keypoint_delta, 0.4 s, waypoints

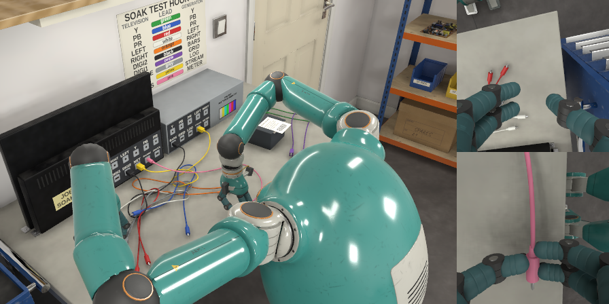R 30 913 978, 9 99 -8, 77 -12 -62, 5, tips 0 -12 128, 12 9 130, -12 11 131. L -268 716 678, -7 99 10, -80 1 -60, 26, tips 0 22 146, 12 -21 147, -12 -21 147. Base. Camera 1785, 0 57 82, 100 -1 0

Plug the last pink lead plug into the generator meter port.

R500428500503498496496500502t500510494i500491495m500490494 L500500500504500503496500498t500501500i500500500m500500500 B500500500
